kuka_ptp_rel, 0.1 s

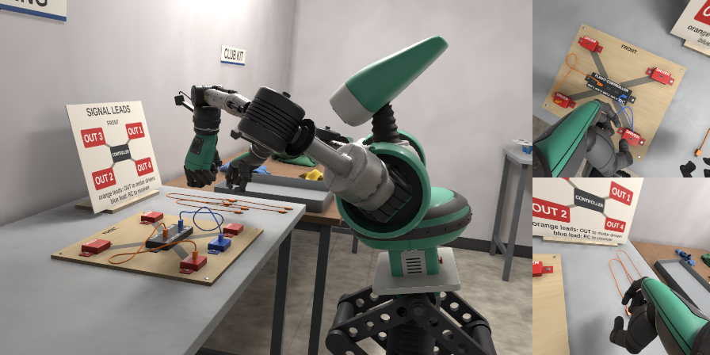R joints 106 47 -80 125 -121 108 -62, 504 -138 79, 14 14 -98, 71 -70 0, 12, tips 18 28 107, 17 67 107, 6 43 75, -10 40 66, -21 39 60. L joints 141 40 -110 98 122 -81 117, 502 65 153, -23 -68 -69, -38 -59 71, 12, tips 18 -28 106, 18 -66 108, 6 -44 74, -10 -40 66, -22 -39 59. Torso joints 157. Base. Camera 46 1324 419, 24 -95 -19, -96 -26 8

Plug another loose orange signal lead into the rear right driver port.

R: PTP_REL {A1 2.51, A2 -0.25, A3 -2.59, A4 -1.25, A5 2.50, A6 0.92, A7 3.21}
R: GRIP(11.6)
L: PTP_REL {A1 0.21, A2 -0.06, A3 -0.38, A4 -0.07, A5 0.34, A6 0.25, A7 -0.02}
L: GRIP(12.2)
